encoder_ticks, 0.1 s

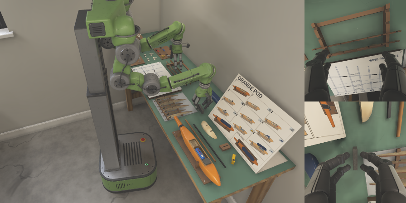R joints 2 -19 76 51 126 139 -61, 489 -212 37, -1 0 -100, -100 -9 1, 25, tips 18 -20 146, 18 20 147, -18 21 147, -18 -21 147. L joints -1 -41 96 61 68 -158 160, 418 190 103, 0 0 -100, 0 -100 0, 126, tips 18 74 147, 18 -74 147, -18 -74 147, -18 74 147. Torso joints 719. Base. Camera 68 -1234 998, 9 75 -65, 99 -14 -2
2071,1836,2918,2624,3487,3635,1358,25,18,-20,146,18,20,147,-18,21,147,-18,-21,147,2033,1577,3144,2747,2827,253,3867,126,18,74,147,18,-74,147,-18,-74,147,-18,74,147,719,0,0,2048

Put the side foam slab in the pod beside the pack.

2070,1838,2895,2636,3502,3614,1373,25,18,-20,146,18,20,147,-18,20,147,-18,-20,147,2033,1576,3144,2748,2827,253,3867,126,18,74,147,18,-74,147,-18,-74,147,-18,74,147,719,0,0,2048
